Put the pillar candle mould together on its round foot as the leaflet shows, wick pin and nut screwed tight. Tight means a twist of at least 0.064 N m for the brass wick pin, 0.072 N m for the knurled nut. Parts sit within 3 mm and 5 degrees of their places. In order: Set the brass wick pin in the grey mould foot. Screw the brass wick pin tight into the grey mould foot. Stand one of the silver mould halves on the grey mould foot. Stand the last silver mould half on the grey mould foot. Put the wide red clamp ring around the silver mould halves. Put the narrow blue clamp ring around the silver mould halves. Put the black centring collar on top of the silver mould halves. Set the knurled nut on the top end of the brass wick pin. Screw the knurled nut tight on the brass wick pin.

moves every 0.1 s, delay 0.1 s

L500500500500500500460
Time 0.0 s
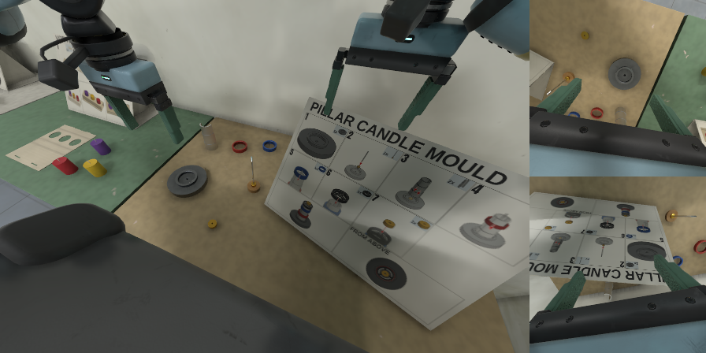C551 R539548317500600500407500536110e587525265 L441563323500600499407500537110e376507281

L504502501500497500460
L512504501500493500460
L523508503500486500460
L534511504500479500463
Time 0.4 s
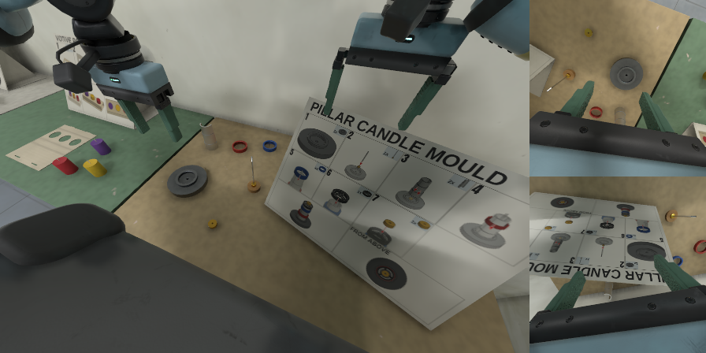C551 R539548317501600500407500536110e587525265 L444564323500600499404500529066e378505282

L544515505500473500500
L551517507501469499500e549479522
L554519507501467499500e548494528
L554520507500466499500e544509533
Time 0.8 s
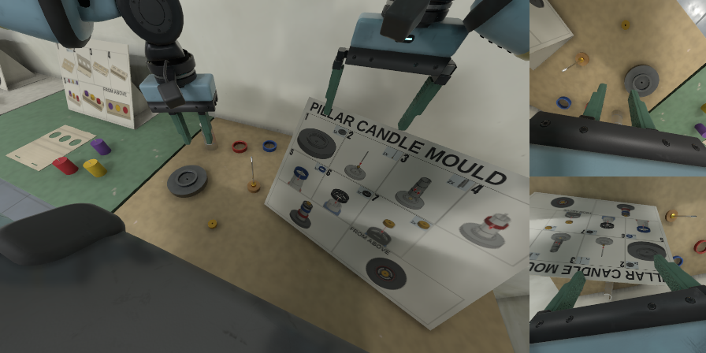C551 R539548317501600500407500536110e587525265 L463571326500600500401500488036e395495291

L550519507500468499500e539516532
L544517506501472499500e535516526
L534514504501478499500e526515519
L523510503500485499500e517515514
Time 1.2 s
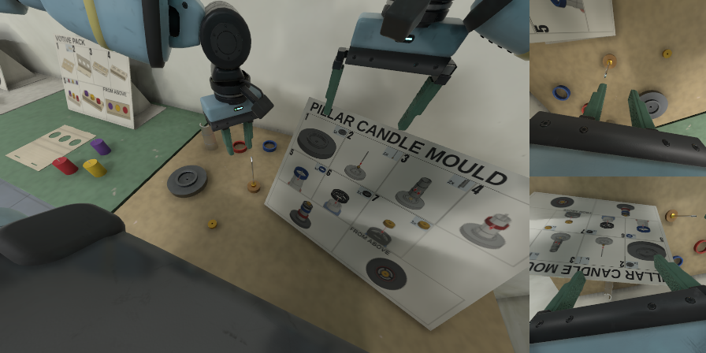C551 R539548317501600500407500536110e587525265 L484579329499600500416499446036e413500304

L513505502500492499500e508511509
hold
hold
hold
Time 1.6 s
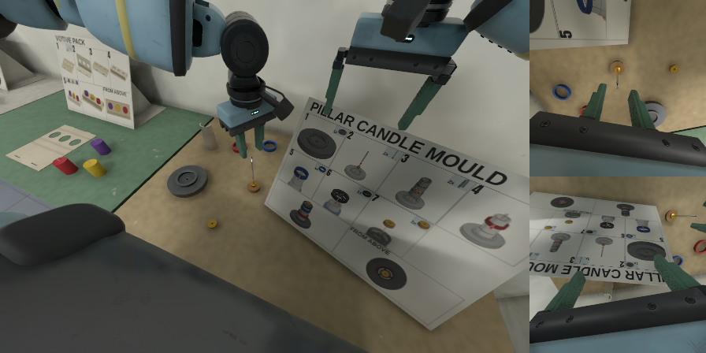C551 R539548317500600500407500536110e587525265 L489581330500600500422500438036e418504308

L500501500500500500488
L500507500e499508504
L500514501e498517509
L500522501e496525512
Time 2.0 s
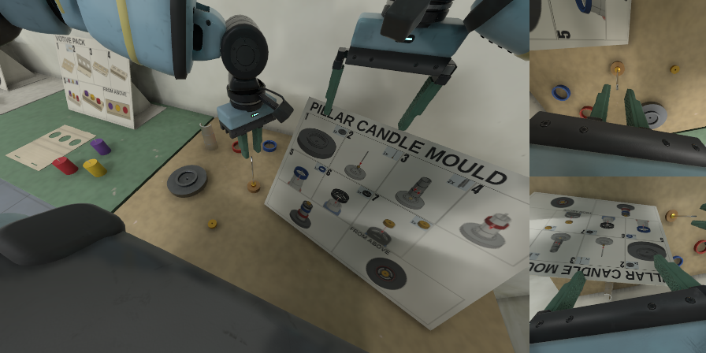C551 R539548317500600500407500536110e587525265 L488583330500600500422500438024e417505309

L500529501e496529513
L499532500e496530512
L500529500e500523509
L500522500e501513505
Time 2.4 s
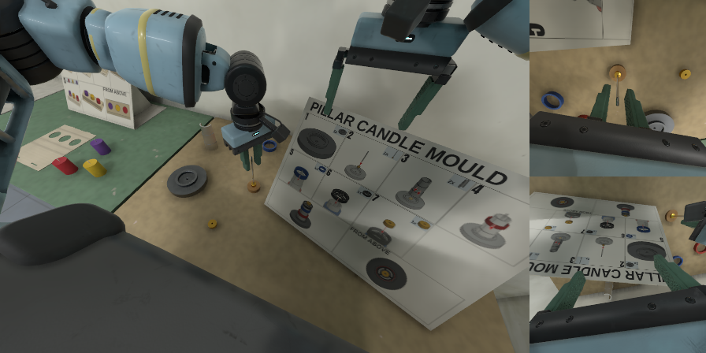C551 R539548317500600500407500536110e587525265 L488595330500600499422500438024e416517314

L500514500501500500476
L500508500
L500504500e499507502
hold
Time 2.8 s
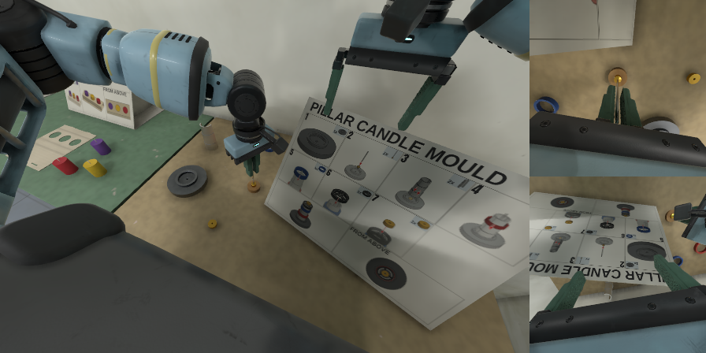C551 R539548317500600500407500536110e587525265 L488601330500600500422500438004e417521315

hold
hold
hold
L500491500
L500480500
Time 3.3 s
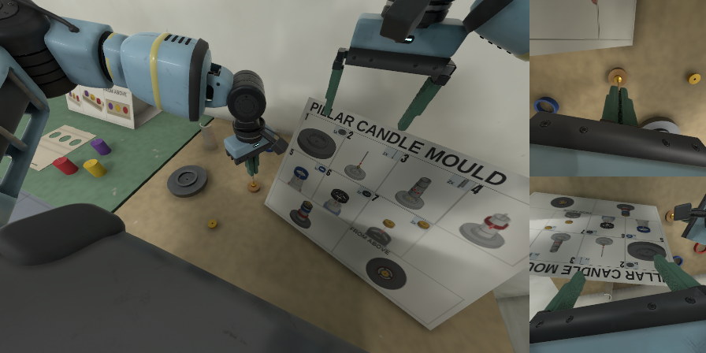C551 R539548317500600500407500536110e587525265 L488601330500600500422500438003e416522316

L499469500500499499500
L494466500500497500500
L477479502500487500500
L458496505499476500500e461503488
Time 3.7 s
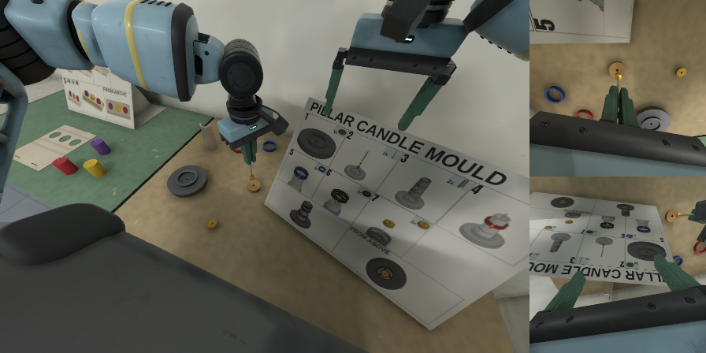C551 R539548317500600500407500536110e587525265 L486588330500600501425501434004e414517313

L445505507499469500500e450510484
L440505507500466500500e450512480
L440505506500465500500e450514476
L440505506500466500500e453516473
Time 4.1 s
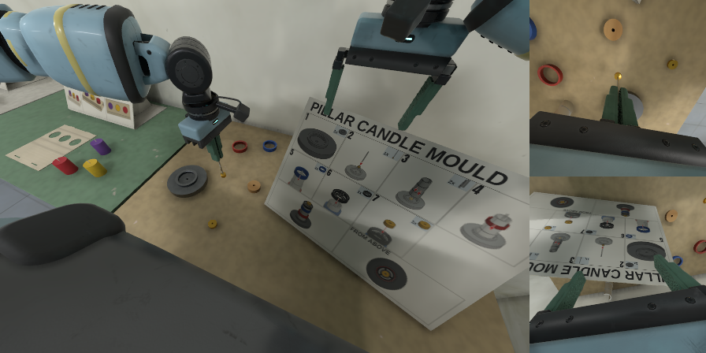C551 R539548317500600500407500536110e587525265 L462589333501600500463500407003e394520306

L445505506500468501500e459519474
L452504505500472501500
L464503504500479500500
L477502503500487500500
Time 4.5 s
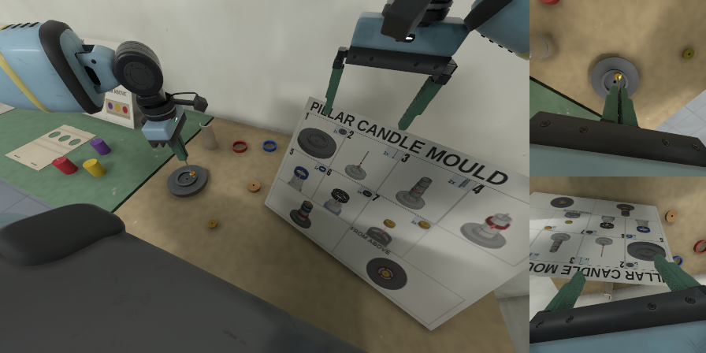C551 R539547317500600500407500536110e587525265 L440591334501600500508500400003e376528294

L489501501500494501500
hold
hold
hold
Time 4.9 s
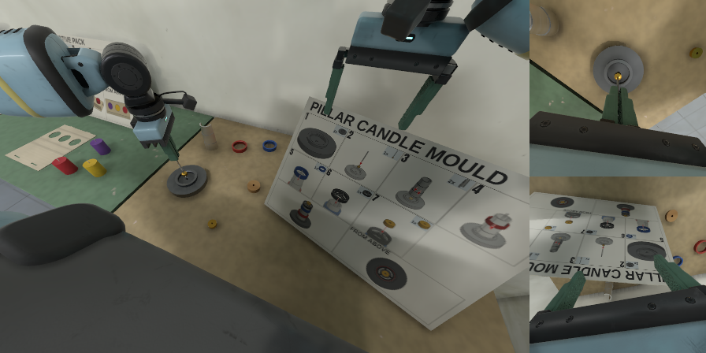C551 R539547317500600500407500536110e587525265 L435591334500600500516500401003e372530291

hold
L500501500500495500500
L500503500500490500500
L500506499500492500500
L500508499
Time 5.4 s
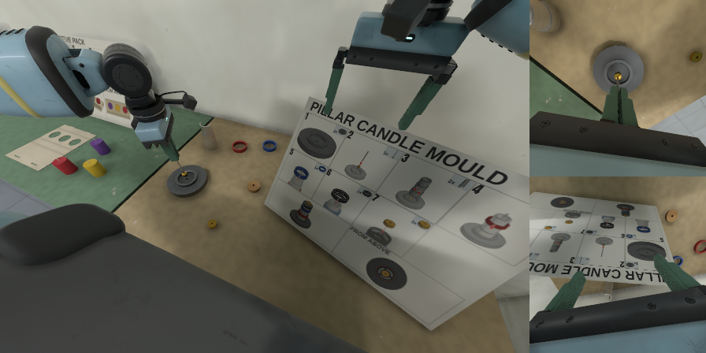C551 R539547317500600500407500536110e587525265 L436592334500600500523500403003e372530291

L499509500500499500500
L499507500
L500504500
hold
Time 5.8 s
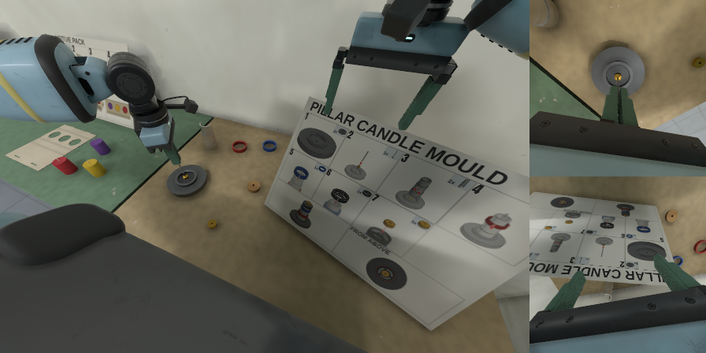C551 R539547317500600500407500536110e587525265 L436595334500600500526500403003e372531291

hold
L499502499500517500500
L499502500500535500500
L499502500500548500500
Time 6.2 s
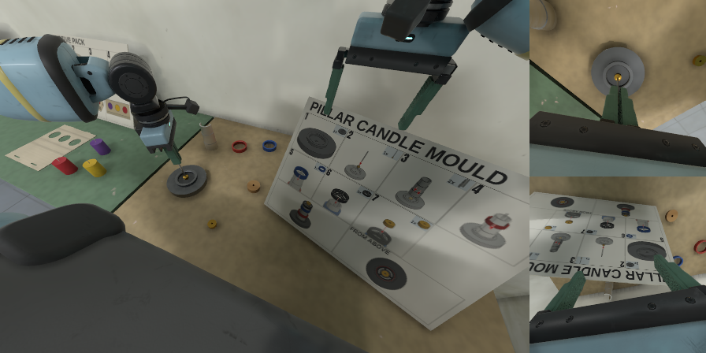C551 R539547317500600500407500536110e587525265 L436595334500600500517500401003e373530291

L499502500500555500500e497506499
L499502500500558500500
L499502500500559500500
L499502500500559500500
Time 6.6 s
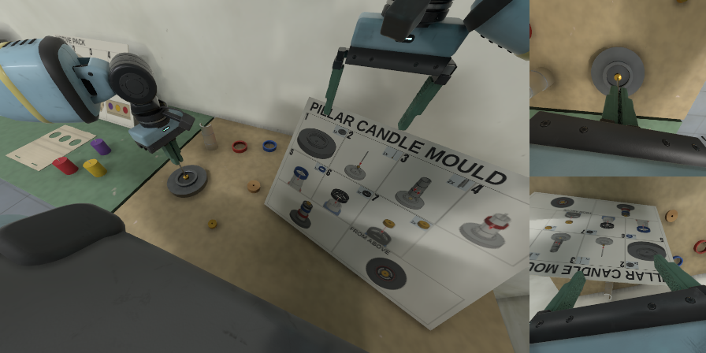C551 R539548317500600500407500536110e587525265 L436595335500600500443500418003e373532292

L499502500500559500500
L500502500500559500500
L500502500501559500500e500502500
L500502500501559500500
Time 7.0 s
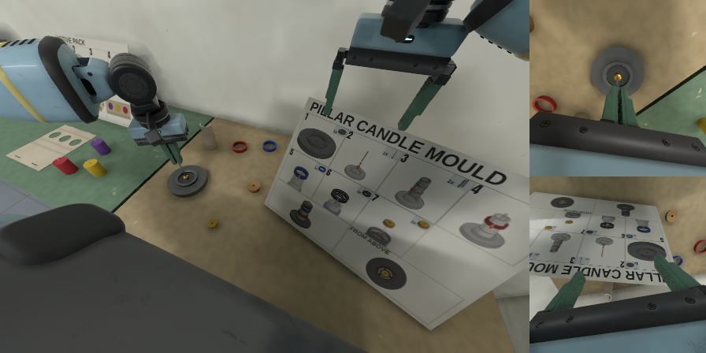C551 R539548317500600500407500536110e587525265 L436595335500600500400500491003e373531292

L500502500500559501500e500504501
L500502500500559501500
L500502500500559500500
L501502500500560501500
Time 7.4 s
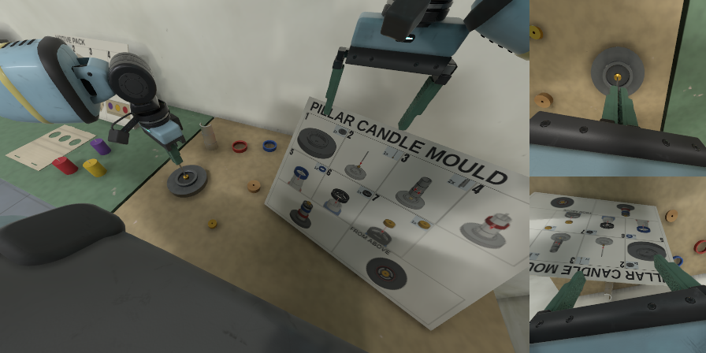C551 R539547317500600500407500536110e587525265 L436595335500600500429500571003e372532292

L501502500501560501500
L501502499501559500500e500502500
L501502499500559501500
L501502499500559501500
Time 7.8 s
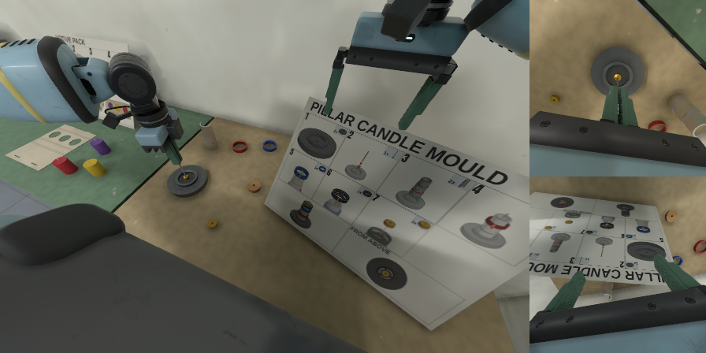C551 R539547317500600500407500536110e587525265 L436595335500600500509500600003e373532291

L500502499501559501500e499504500
L500502499501559500500
L500502499501559500500
L500502498501560500500
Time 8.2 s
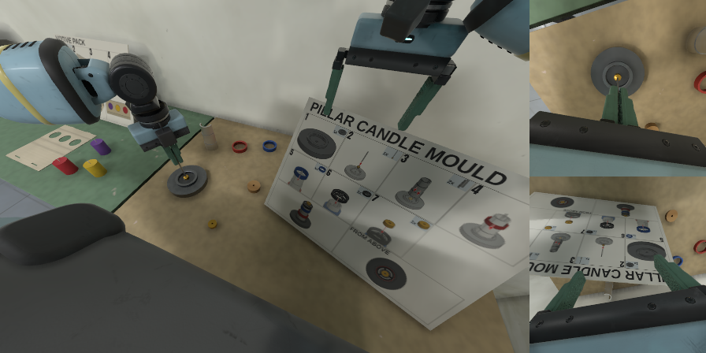C551 R539548317500600500407500536110e587525265 L436596335500600500582500557003e372533292

L500502498501560500500
L500502498500559501500e499504500
L500502498500557501500
L499502498500550500500
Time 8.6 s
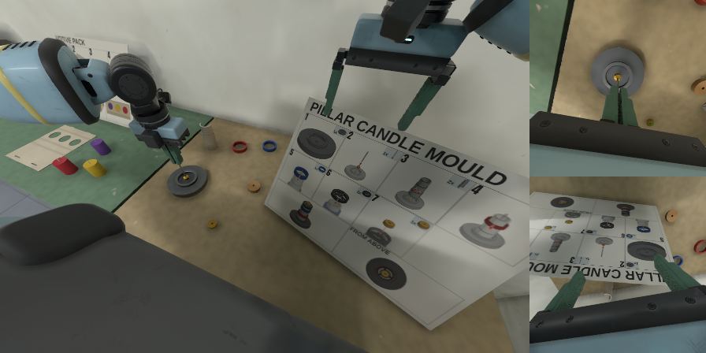C551 R539548317500600500407500536110e587525265 L436596335500600500596500473003e372533292

L499502499500539500500
L499502499500523500500
hold
hold
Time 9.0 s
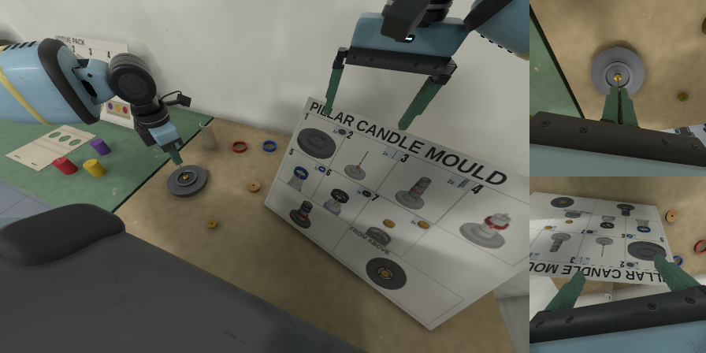C551 R539548317500600500407500536110e587525265 L436596335500600500567500425003e372534291

hold
L499502499500500500514
L499502499500500500509
hold
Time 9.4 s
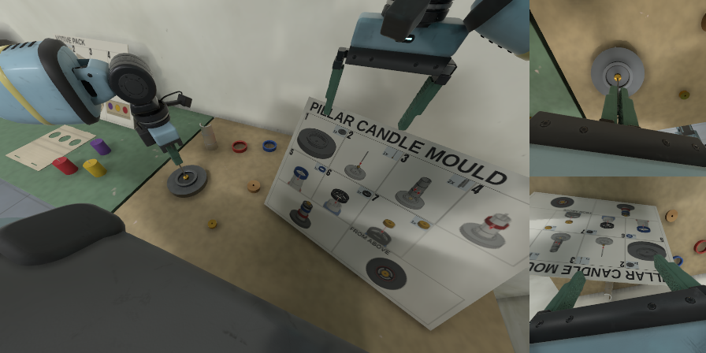C551 R539548317500600500407500536110e587525265 L436596334500600500566500425011e372534291

hold
L500499500500491500500
L501499500500475500500
L501500500500459500500
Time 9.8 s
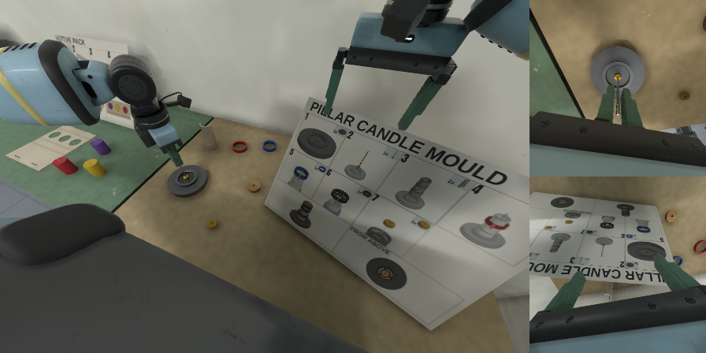C551 R539548317500600500407500536110e587525265 L436596334500600500570500428012e372534291

L500500500500449500500e501501501
L500500500500444500500
L500500500500442500500
L500500500500441499500
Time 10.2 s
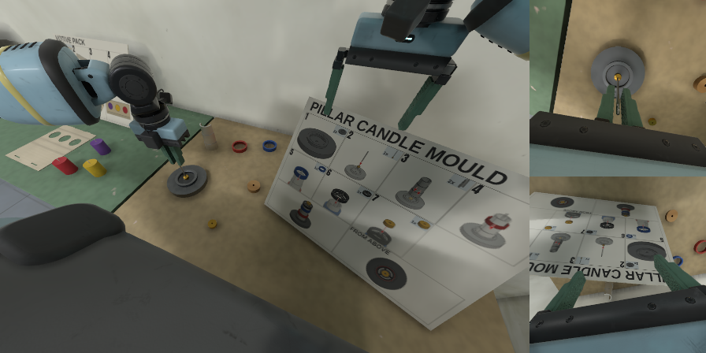C551 R539548317500600500407500536110e587525265 L436596334500600500600500491012e372533291

L500500500500441499500e500501500
L500500500500441500500
L500501500500441500500
L500500500500441500500
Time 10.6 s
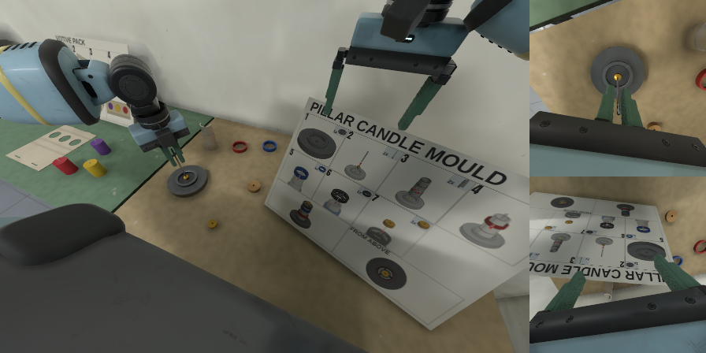C551 R539548317500600500407500536110e587525265 L436596334500600500570500571012e372533292

L500500500500442499500e500501500
L500500500500442499500
L500500500500441499500
L500500500500441500500
